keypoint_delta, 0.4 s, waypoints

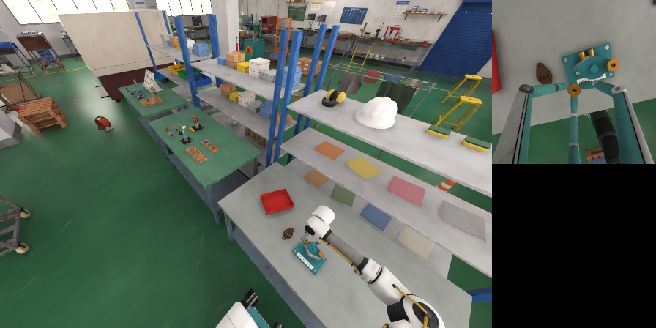R 343 984 354, -1 100 0, -8 0 -100, 23, tips 0 -18 198, 16 9 199, -15 9 199. Base. Camera 1986, 0 71 71, 100 0 0

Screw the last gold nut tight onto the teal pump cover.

R523516500491500484513500516t500509497i488494496m513492496
